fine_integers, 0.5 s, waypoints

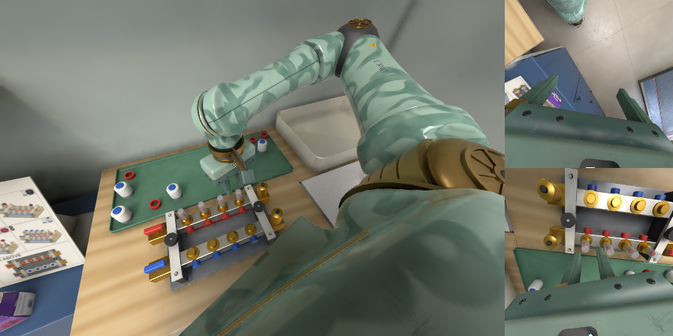R 323 -182 1045, -2 -1 -100, -1 100 -1, 28. L 204 463 1123, 1 1 -100, -50 87 0, 110. Base. Head -42 50. Camera 109 -52 1409, 48 -43 -77, -67 -74 0
32332,-18158,104475,148,-31190,136,2780,20383,46252,112319,-8126,30271,97,11000,0,0,0,-7320,8718

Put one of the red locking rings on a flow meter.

39855,-11186,103723,320,-31224,214,3679,20441,46299,112272,-8125,30276,88,11000,0,-5,0,-7312,8715
